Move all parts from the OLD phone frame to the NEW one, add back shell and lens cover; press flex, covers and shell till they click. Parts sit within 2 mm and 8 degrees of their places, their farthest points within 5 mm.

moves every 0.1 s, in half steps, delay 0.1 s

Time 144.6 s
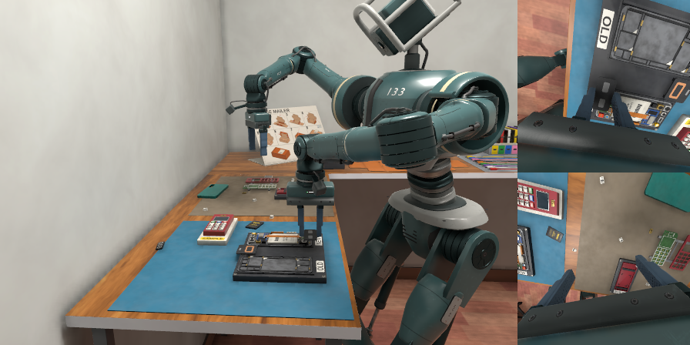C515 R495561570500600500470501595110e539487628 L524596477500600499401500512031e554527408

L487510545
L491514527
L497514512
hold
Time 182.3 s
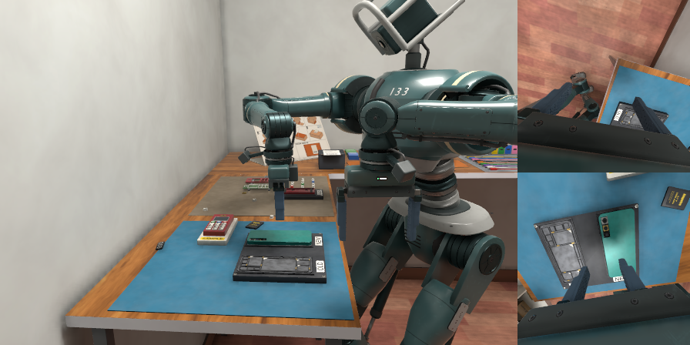C515 R507583478501600500508500600054e494524549 L546573414500600499400500508110e614521378

B521531548
B519528544
B516524537
B512518528
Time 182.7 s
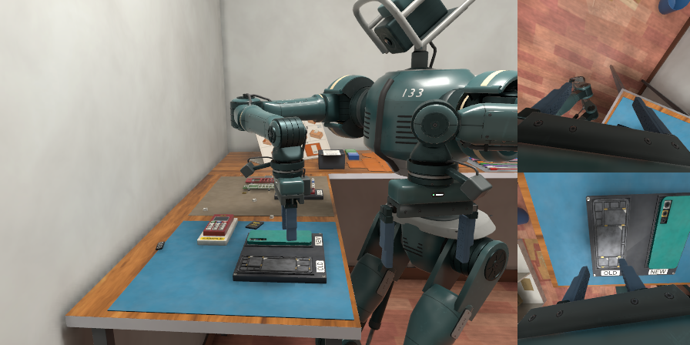C515 R510583445501600501492499600054e487524517 L559573387500600500400500492110e630521365

B506509515
hold
hold
hold
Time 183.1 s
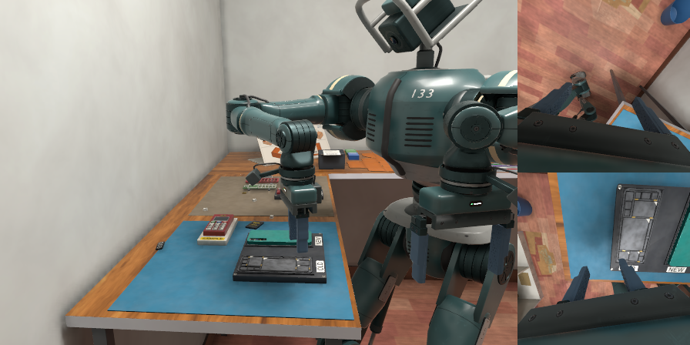C515 R513583434501600501486499599054e485524504 L565573379500600500401500486110e637521361

hold
hold
hold
R491496507500500500507
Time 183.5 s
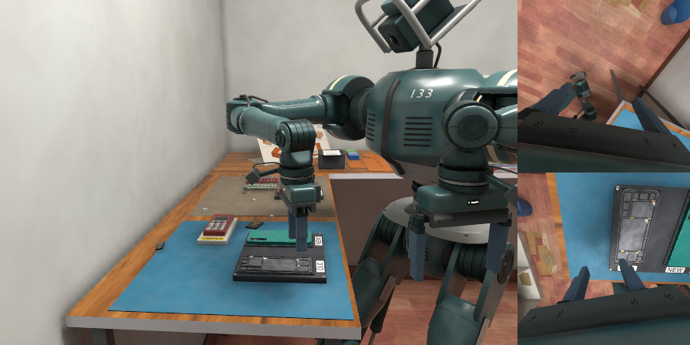C515 R513583435501600501487500599054e485524505 L565573380500600500401500486110e637521361

R478492514
R459492527
R441494542500502500500
R426496552
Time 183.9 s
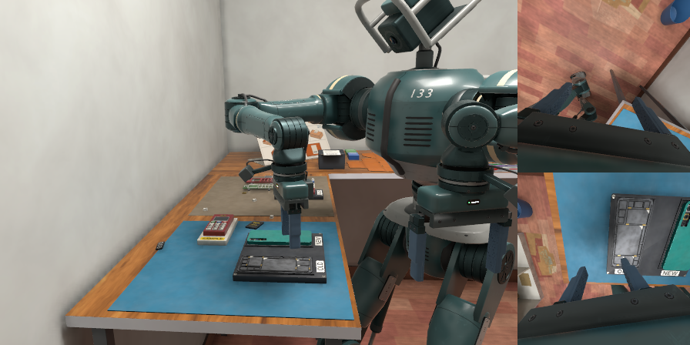C515 R508581438501600500486500599061e484523509 L565573380500600500401500486110e637521361

R417500557
R415504559500502500500
R415506559
R413508558
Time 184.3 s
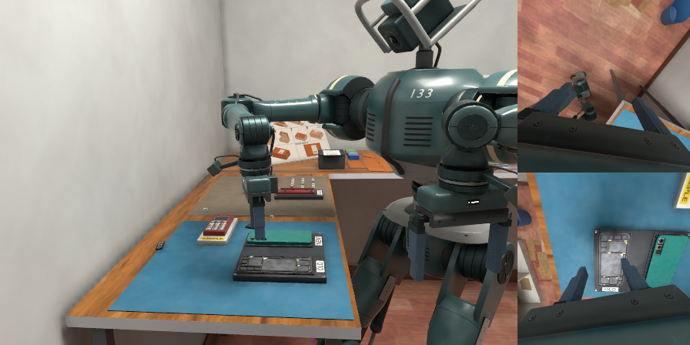C515 R491581450501600500488500599061e481524525 L565573380500600500401500486110e637521361

R413512560502502502500
R413516560
R415516559
R415518561500502500500
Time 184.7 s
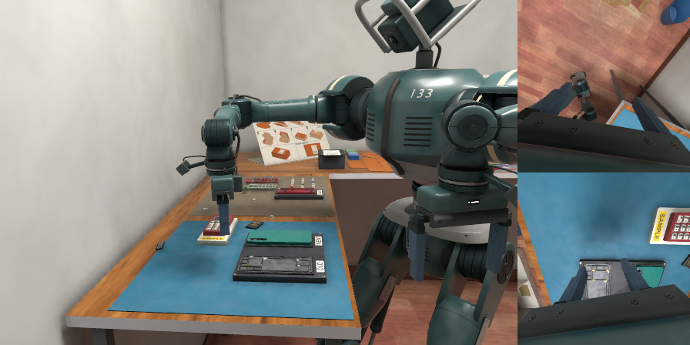C515 R472584463501600500489500599061e480525538 L565573380500600500401500486110e637521361

R413522560
R413524560502502500500
R415526559
R415530561500502502500
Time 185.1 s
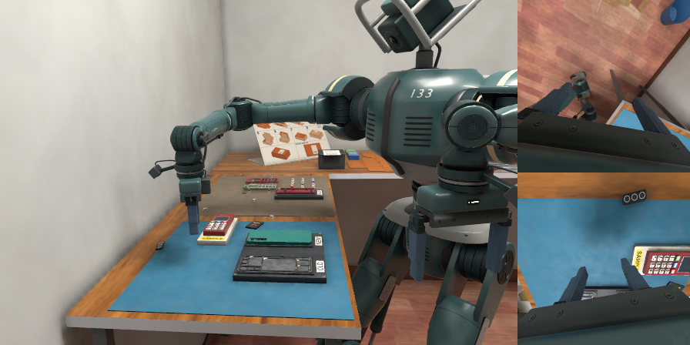C515 R453588476501600500490500600061e481527545 L565573380500600500401500486110e637521361

R415532559500502502500e502506504
R423530554
R434528545
R454526531
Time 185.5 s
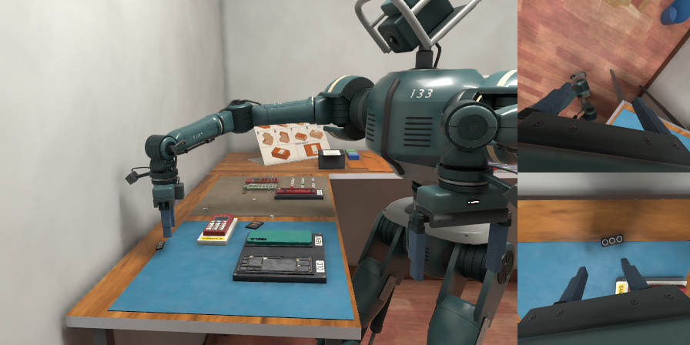C515 R434595489501600500491500600061e481529546 L565573380500600500401500486110e637521361

R474520519
R487512509
R496506502
hold
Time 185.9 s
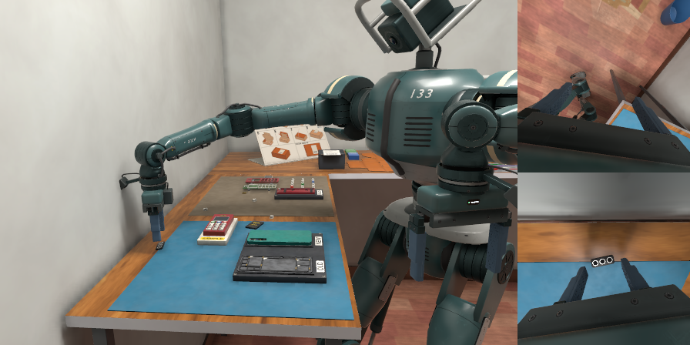C515 R427600494501600500491500600061e481532544 L565573380500600500401500486110e637521361

R502502500502502500500
hold
R500500500500500500500
hold
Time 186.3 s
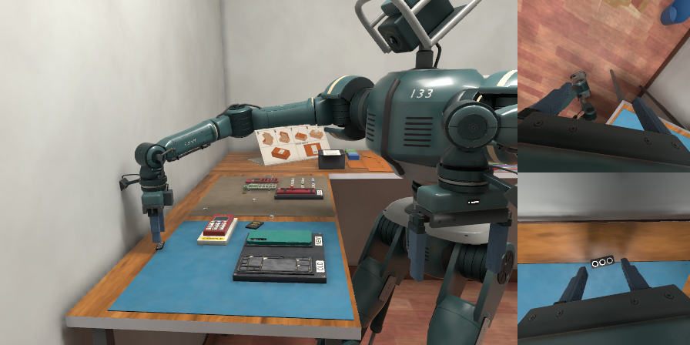C515 R427600494501600501492499600061e481532543 L565573380500600500401500486110e637521361

hold
hold
R500506498496500500500
R502512496494500497500
R502516498494500497500
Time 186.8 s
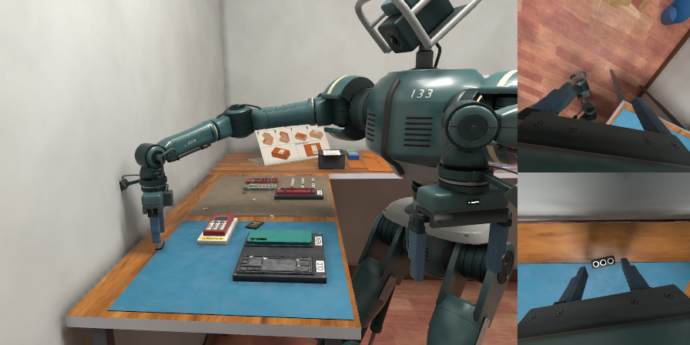C515 R427601493501600499492501600061e481532544 L565573380500600500401500486110e637521361

R502516496494500497500
R500516498
R500514498498500500500
R500512500
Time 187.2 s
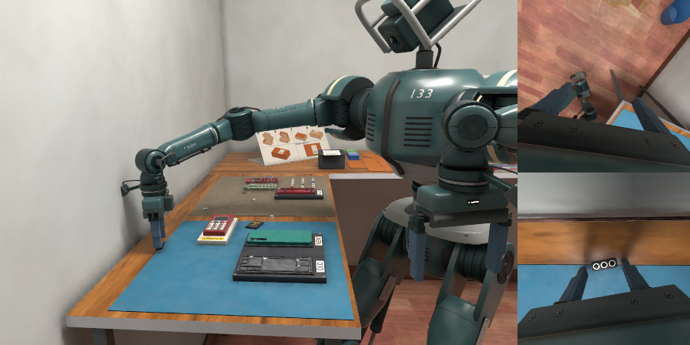C515 R428604493503600496492505600061e482534543 L565573380500600500401500486110e637521361

R500508502
R500506500
R500504500
R500502500
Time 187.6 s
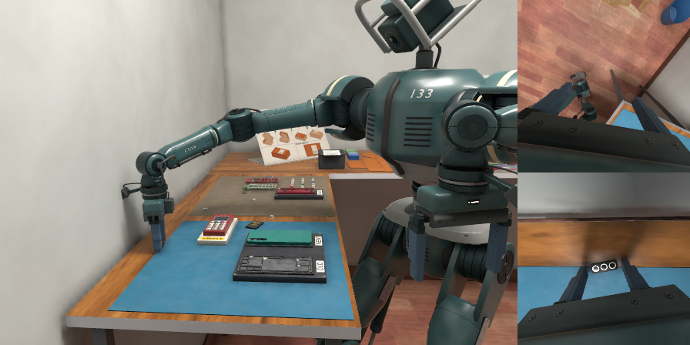C515 R428606493503600495492505600061e482535543 L565573380500600500401500486110e637521361

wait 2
R500500500500500500497
hold
R500500500500500500497
hold
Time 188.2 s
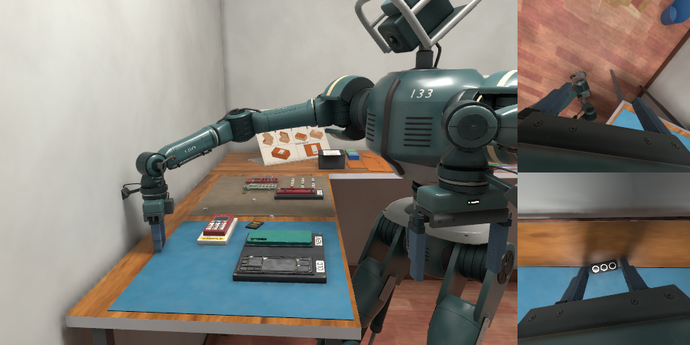C515 R428606493503600495492505600058e482535543 L565573380500600500401500486110e637521361

R500500500500500500497
hold
R500500500500500500497
hold
